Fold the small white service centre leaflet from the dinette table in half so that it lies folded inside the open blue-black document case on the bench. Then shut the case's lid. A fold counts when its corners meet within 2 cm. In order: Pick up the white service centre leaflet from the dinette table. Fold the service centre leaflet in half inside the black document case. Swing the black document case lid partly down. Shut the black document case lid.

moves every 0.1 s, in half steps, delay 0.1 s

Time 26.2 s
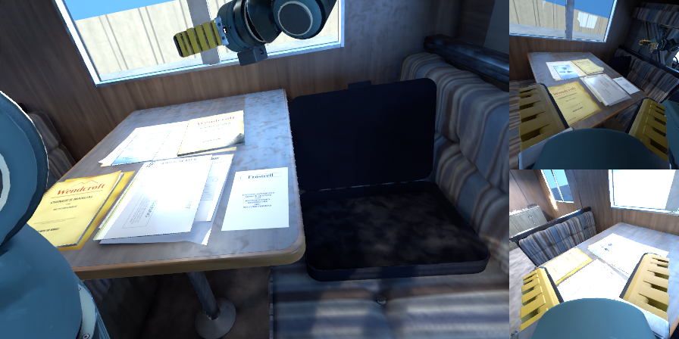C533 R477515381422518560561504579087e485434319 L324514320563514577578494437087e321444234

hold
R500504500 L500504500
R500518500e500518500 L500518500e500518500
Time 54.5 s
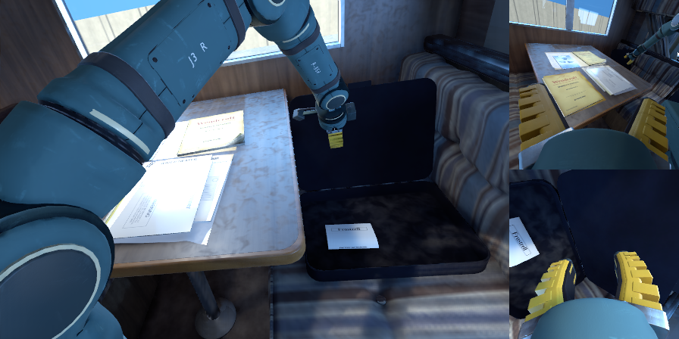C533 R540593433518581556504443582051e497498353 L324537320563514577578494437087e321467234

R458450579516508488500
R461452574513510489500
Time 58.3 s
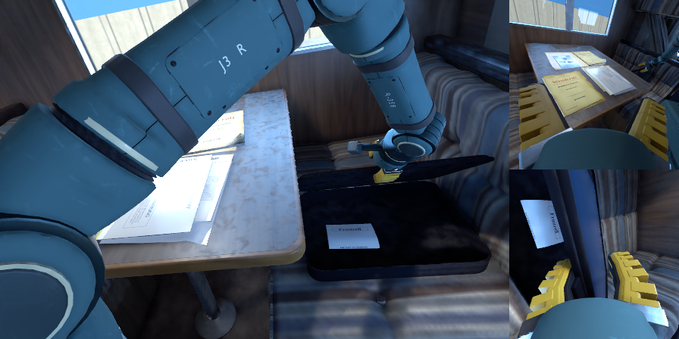C533 R561603392495576565504435576038e516499336 L324537320563513577578494437087e321467234

R526574437512504495500
R524574440512504495500
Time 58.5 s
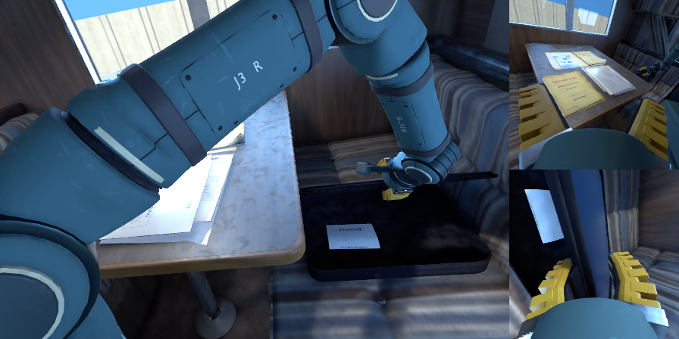C533 R564613384498572569504431572038e523507331 L324537320563513577578494437087e321467234

R518576444515504494500
R511576449515504494500
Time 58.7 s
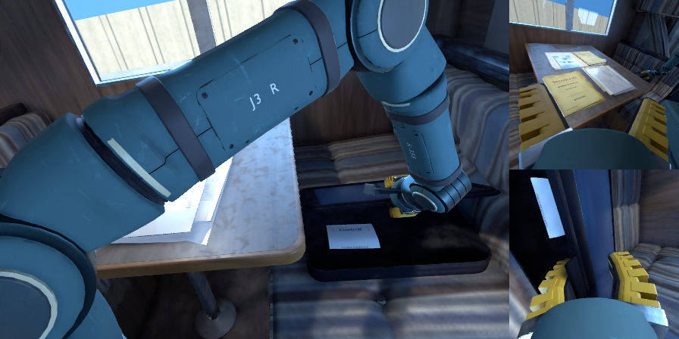C533 R566621377501568573504427568038e527514327 L324537320563513577578494437087e321467234

R506574453514504496500
R503568458513502498500
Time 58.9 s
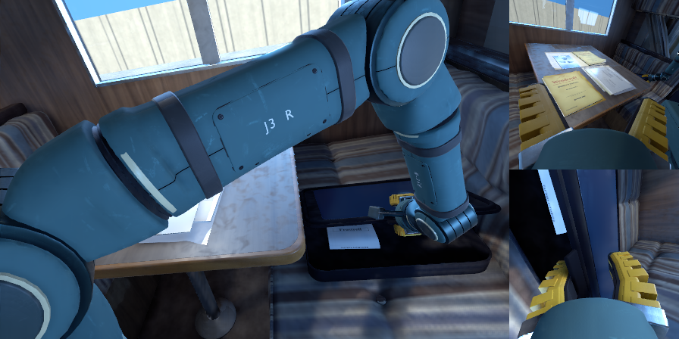C533 R567629372503564577503423564038e530522324 L324537320563514577578494437087e321467234

R503564463513502498500
R501560470513502498500
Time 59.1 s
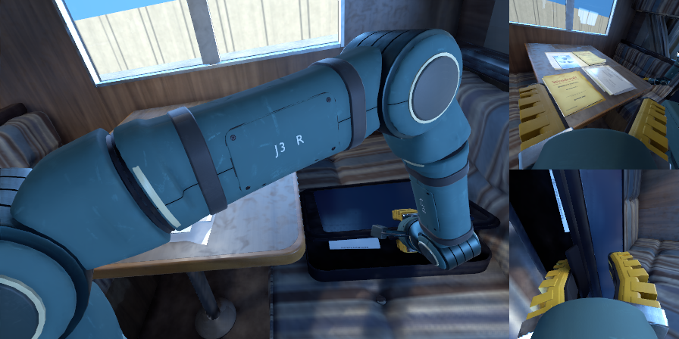C533 R567635369503562579503421562038e532526322 L324537320563514577578494437087e321467234

R499552477510500499500
R497546480509500500500
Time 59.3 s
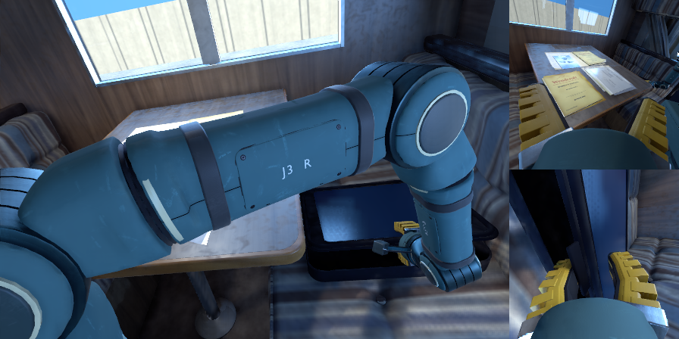C533 R567642366504557582503418557038e534536318 L324537320563514577578494437087e321467234

R499540486507500499500
R499536490
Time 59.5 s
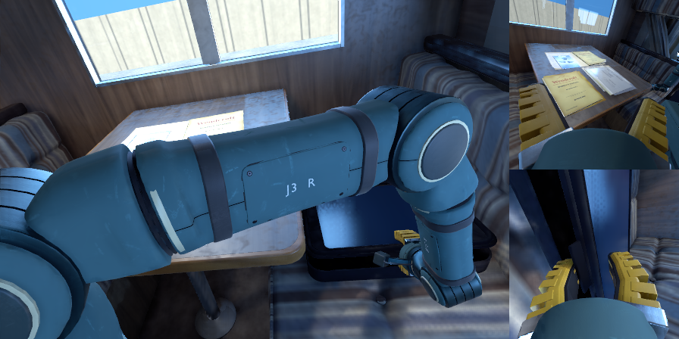C533 R567647364504555583503416555038e534542317 L324537320563514577578494437087e321466234

R499534493503500499500
R498532495503500499500
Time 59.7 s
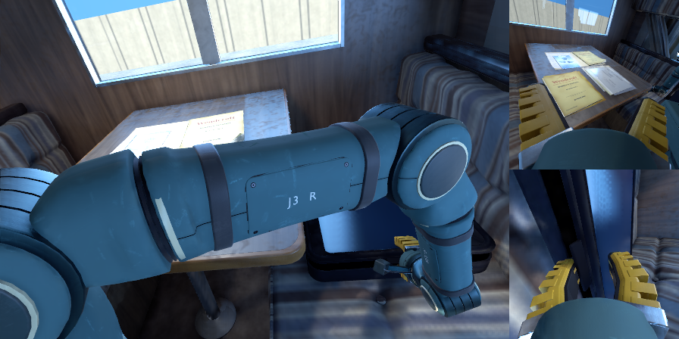C533 R567650363504554584502416554038e534546316 L324537320563514577578494437087e321466234

R500530496
R499526497502500501500
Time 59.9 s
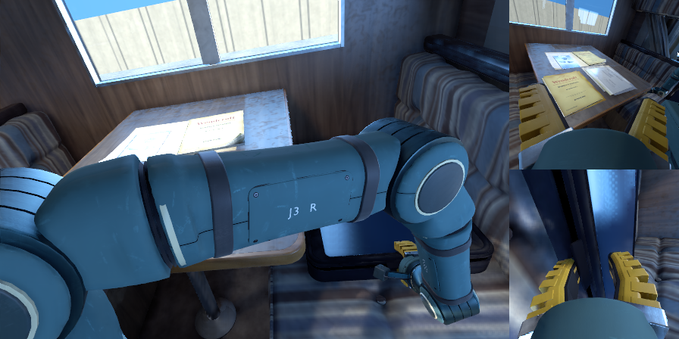C533 R567654363504553584502415553039e533550315 L324537320563514577578494437087e321467234

R499524497
R499522497
